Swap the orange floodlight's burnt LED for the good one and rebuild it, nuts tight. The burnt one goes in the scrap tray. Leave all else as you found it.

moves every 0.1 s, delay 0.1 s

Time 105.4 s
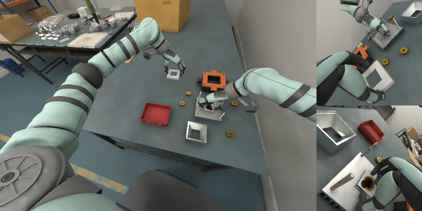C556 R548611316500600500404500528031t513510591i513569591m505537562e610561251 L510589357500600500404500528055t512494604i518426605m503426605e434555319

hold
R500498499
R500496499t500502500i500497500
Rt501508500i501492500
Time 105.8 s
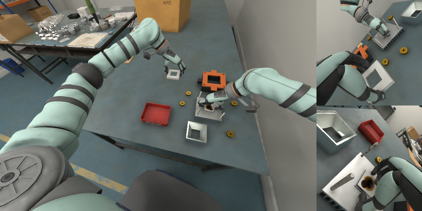C556 R548611316500600500404500528031t513510591i513569591m505537562e610561251 L510589357500600500404500528055t512494604i518426605m503426605e434555319

Rt500506500i500499500
Rt500505499i500496499m500500499 Li499508500m501505500
Rt500505499i501494498m500500497
Rt500506498i501493498
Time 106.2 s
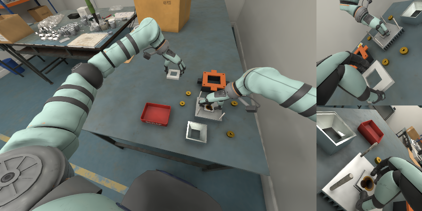C556 R548610316500600500404500528025t513514591i513566591m505537561e610561250 L510589357500600500404500528055t512494604i518426605m504426605e434555319

Ri501493498m500500497
Rt501507498i501494499m500500497
hold
Ri501494499m500500497
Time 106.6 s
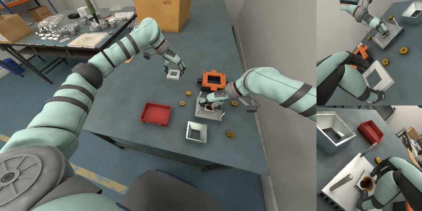C556 R548610316500600500404500528022t513516590i514563591m505537558e610561250 L510589357500600500404500528055t512494604i518426605m504426605e434555319

Rt500506499i501493499
Rt500505499i501495499
Rt500502500i500498500m500500501
Rt500499500i500501500
Ri500502500
Rt500498500i500503500
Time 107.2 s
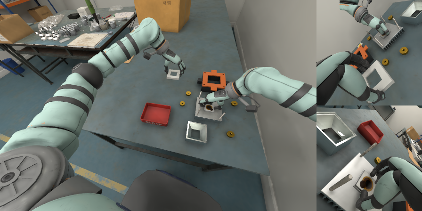C556 R548610316500600500404500528024t514514591i514565591m505537557e610561250 L510589357500600500404500528055t512494604i518426605m504426605e434555319

Rt499497500i500503500
R500498499t500501500i500497500m500500506
Rt501505500i500495501
Rt501504500
Rt500503500i499501500
Rt500501499i500498499
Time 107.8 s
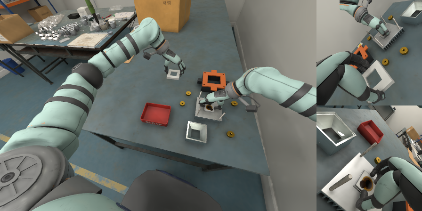C556 R548610316500600500404500528022t514516591i513564592m505537563e610561250 L510589357500600500404500528055t512494604i518426605m504426605e434555319

Rt500503499i501496498m500500498
Rt500502499m500500497
Rt500503499i501495499
Rt500504499i501494499m500500497
Rt500505499m500500497
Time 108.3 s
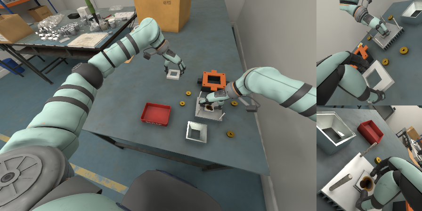C556 R548610316500600500404500528022t514515590i514563591m505537560e610561250 L510589357500600500404500528055t512494604i518426605m504426605e434555319

Rt500506499i501493498 Lt502487499
R500498498m500500497
R500495498t500507499i501492498
R500492499
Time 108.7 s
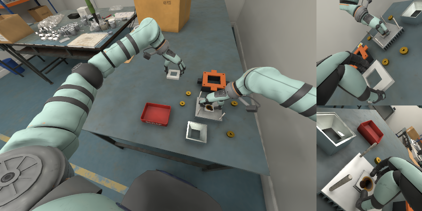C556 R548610316500600500404500528022t514515591i514563591m505537557e610561250 L510589357500600500404500528055t513494604i518426605m504426605e434555319

R500488499m500500498
R500484499
R500475499
R498465499t500508498m500501498 Lt499487499
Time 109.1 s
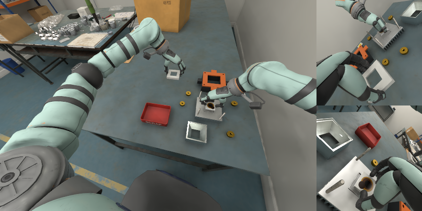C556 R548602316500600500404500528022t514515591i514562591m505537554e611557251 L510589357500600500404500528055t513494604i518426605m504426605e434555319

R488462498
R477465498
R464480498
R453496497500499500500e479496521
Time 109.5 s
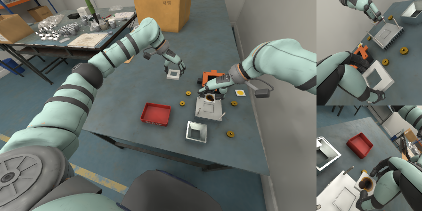C556 R539589316500600500404500528022t513515591i514562592m505538553e608549255 L510589357500600500404500528055t512494604i518426605m504426605e434555319

R450504497e476500523
R450506496e473503522
R450507496e471505521
R450507496501499501500e468505521
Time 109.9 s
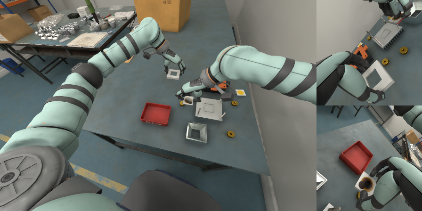C556 R519592315501600500404501527022t513515591i514562592m505538553e599549263 L510589357500600500404500528055t512494604i518426605m504426605e434555319

R450508496
R450508497
R453511497
R458517496500499500500
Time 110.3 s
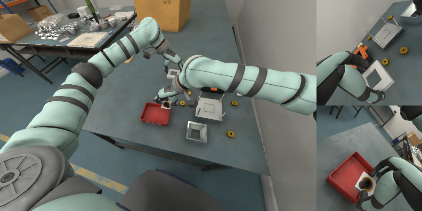C556 R494597313500600500404500527022t513515591i514562592m505538553e580550273 L510589357500600500404500528055t512494604i518426605m504426605e434555319

R471519497
R486519498
R496512498501500501500
hold
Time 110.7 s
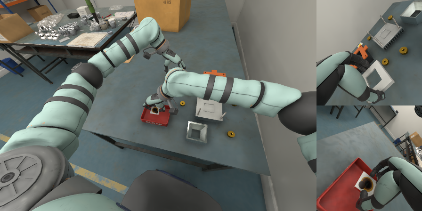C556 R486605313500600500403500526022t513515591i514562592m505538553e573555275 L510589357500600500404500528055t512494604i518426605m504426605e434555319

hold
hold
hold
hold
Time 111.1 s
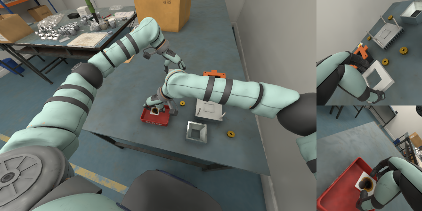C556 R486605313500600500403500526022t513515591i514562592m505538553e573556275 L510589357500600500404500528055t512494604i518426605m504426605e434555319

hold
R502498499
hold
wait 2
R501504498
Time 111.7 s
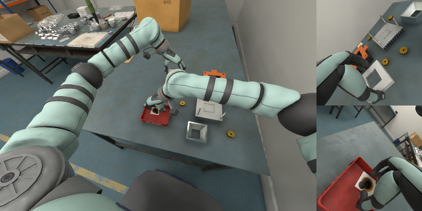C556 R486605313500600500403500526022t513515591i514562592m505538553e573556275 L510589357500600500404500528055t512494604i518426605m504426605e434555319

R502509498 Lt501487500i500508500m499506499
R502515498
R501519498
R500516498
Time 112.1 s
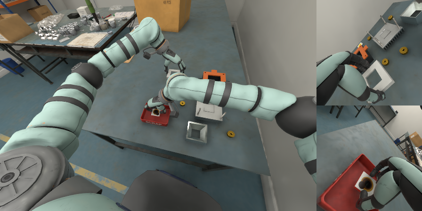C556 R487610313500600500403500526022t513515591i514562592m505538553e573560274 L510589357500600500404500528055t512494605i518426605m503426605e434555319

R500511498
R501505499
R501501499
hold
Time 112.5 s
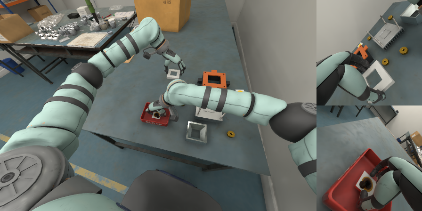C556 R487615313500600500403500525022t513515591i514562591m505538553e573562273 L510589357500600500404500528055t513494605i518426605m503426605e434555319

hold
R500498499
hold
hold
hold
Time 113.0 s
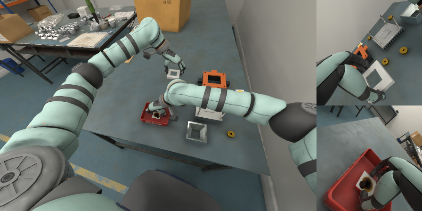C556 R486615313500600500403500526022t513515591i514562591m505538553e573562273 L510589357500600500404500528055t513494605i518426605m503426605e434555319

R501499498t501505499i500495499
R501500499t500501500i500499500
R501500499t500499500i500501500
Rt500498500i500502500
Rt500497500i500503500
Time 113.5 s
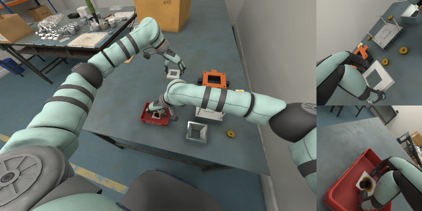C556 R487615313500600500403500525023t513515591i514563591m505538553e573562274 L510589357500600500404500528055t513494605i518426605m503426605e434555319

R501496499t499497500i499503500
R500482498t499494501i499507501m500499503
R501467498500501500500t500498500i500503500m500500505
R506457500500507500500t500498500i500502500m500500505
